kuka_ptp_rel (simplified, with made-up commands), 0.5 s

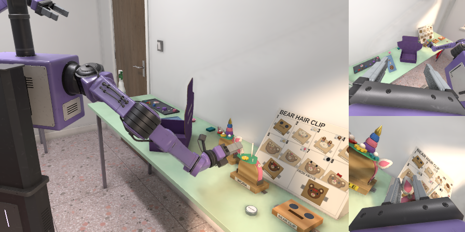R joints 110 127 29 88 -97 62 97, 271 -762 128, 70 -71 11, -53 -40 75, 31. L joints 135 59 88 98 129 78 -61, 437 111 638, 17 -87 -47, -98 -12 -15, 94. Torso joints 759. Base. Camera -818 -781 647, 91 24 -34, 25 -97 0

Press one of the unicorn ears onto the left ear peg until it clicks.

R: PTP_REL {A1 0.25, A2 -0.24, A3 -0.55, A4 -0.69, A5 -0.31, A6 0.32, A7 0.51}
R: GRIP(0.0)
